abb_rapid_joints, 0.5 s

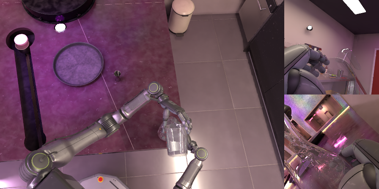R joints 34 8 63 91 -78 1, 668 -29 96, -49 85 -17, 87 50 0, 87, tips 18 3 148, 25 108 150, 5 109 149, -14 110 145, -32 110 128. L joints 53 2 64 104 -90 -22, 628 -78 321, -66 -66 -37, -35 70 -62, 114, tips 17 13 147, 24 -132 144, 4 -122 150, -15 -119 145, -33 -116 126. Torso joints 833. Camera 271 -93 1479, 32 21 -92, 64 -76 5
T_ROB_R: MoveAbsJ [34.2,8.4,62.7,90.5,-77.5,1.2], vmax, fine, tool0;
T_ROB_R: g_MoveTo 87.1;
T_ROB_R: Set_thumb [18.4,3.5,148.1];
T_ROB_R: Set_index [25.2,108.0,149.6];
T_ROB_R: Set_middle [4.9,108.8,149.3];
T_ROB_R: Set_ring [-14.4,110.1,144.6];
T_ROB_R: Set_little [-32.5,110.0,128.5];
T_ROB_L: MoveAbsJ [53.4,1.7,63.9,103.5,-90.4,-21.7], vmax, fine, tool0;
T_ROB_L: g_MoveTo 114.2;
T_ROB_L: Set_thumb [16.9,12.7,146.8];
T_ROB_L: Set_index [24.3,-132.4,144.0];
T_ROB_L: Set_middle [3.6,-122.3,149.7];
T_ROB_L: Set_ring [-14.7,-118.9,144.9];
T_ROB_L: Set_little [-32.8,-116.4,125.8];
Set_torso [832.9];

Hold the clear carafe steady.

T_ROB_R: MoveAbsJ [34.3,8.4,62.6,90.5,-77.6,1.3], vmax, fine, tool0;
T_ROB_R: g_MoveTo 72.1;
T_ROB_R: Set_thumb [17.4,18.2,148.0];
T_ROB_R: Set_index [25.2,101.7,149.6];
T_ROB_R: Set_middle [4.9,106.7,149.1];
T_ROB_R: Set_ring [-14.3,106.8,144.7];
T_ROB_R: Set_little [-32.5,111.1,128.5];
T_ROB_L: MoveAbsJ [53.2,1.7,62.7,105.5,-89.8,-22.0], vmax, fine, tool0;
T_ROB_L: g_MoveTo 106.8;
T_ROB_L: Set_thumb [18.5,-23.1,151.5];
T_ROB_L: Set_index [21.6,-111.0,150.1];
T_ROB_L: Set_middle [7.5,-105.5,150.4];
T_ROB_L: Set_ring [-14.7,-118.7,144.9];
T_ROB_L: Set_little [-33.1,-118.2,125.4];
